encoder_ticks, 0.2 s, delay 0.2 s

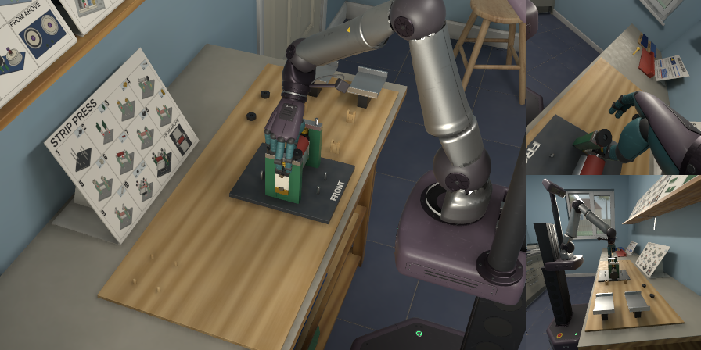R joints -1 23 -21 106 -135 -74 49, 436 1 172, 0 0 -100, 0 100 0, 53, tips 7 12 124, 24 81 126, 7 81 125, -10 41 66, -21 39 60. Torso joints 654. Base. Camera 14 1202 1237, 28 -70 -66, -93 -38 0
2035,2308,1810,3255,510,1212,2607,53,7,12,124,24,81,126,7,81,125,-10,41,66,-21,39,60,654,0,0,2048

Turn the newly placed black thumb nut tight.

2021,2273,1809,3306,507,1232,2609,45,18,10,124,24,81,126,7,81,125,-10,41,66,-21,39,60,654,0,0,2048
